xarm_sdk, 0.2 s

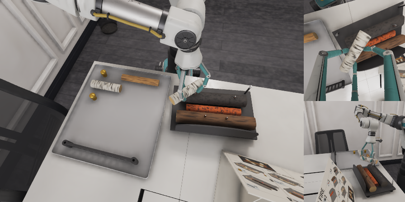R 457 10 133, 16 11 -98, 80 57 20, 55, tips 0 -26 201, 33 19 200, -31 20 200. Base. Camera 792 -65 694, -45 -10 -89, -9 99 -7
arm.set_servo_cartesian([456.8, 9.7, 132.9, 168.6, 0.2, 125.6])
arm.set_gripper_position(266)
arm.move_thumb(0.0, -26.5, 200.7)
arm.move_index(32.5, 19.3, 199.6)
arm.move_middle(-31.0, 20.4, 200.0)
base.move(0.0, 0.0, 0.0)

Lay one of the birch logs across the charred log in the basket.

arm.set_servo_cartesian([466.4, 59.1, 134.0, 168.2, -0.2, 138.1])
arm.set_gripper_position(195)
arm.move_thumb(0.0, -0.1, 193.5)
arm.move_index(24.7, -0.5, 196.0)
arm.move_middle(-23.3, 0.2, 196.4)
base.move(0.1, -0.1, 0.0)
